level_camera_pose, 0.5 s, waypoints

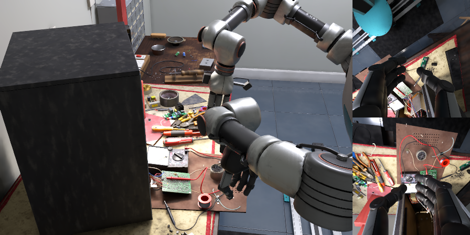R 103 701 1091, -20 98 -2, 1 -2 -100, 17, tips 0 -18 145, 23 16 147, 0 17 147, -23 16 147. L 137 737 766, 0 100 0, -72 -1 -69, 23, tips 0 21 145, 23 -19 146, 0 -19 147, -23 -19 146. Camera 934, -1 55 83, 100 2 0
R526675523480598498501498400017t500500500i500500500m500500500r500500500 L534684442500600500428499431023t500500500i500500500m500500500r500500500

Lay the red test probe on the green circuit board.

R528674526481598498501498400018
